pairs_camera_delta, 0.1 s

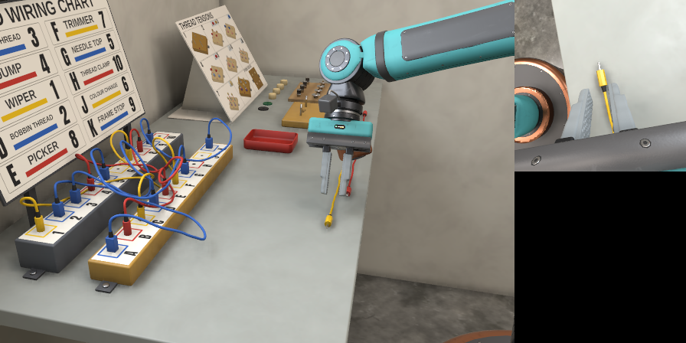R 136 30 904, -13 99 -9, -97 -11 23, 21. Base. Camera 455, 0 -91 -41

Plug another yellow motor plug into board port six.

position x=-5 y=+26 z=-7 rotation rx=+0.3 ry=+0.0 rz=+0.0 | base forward=+0 left=+0 turn_left=+0.0
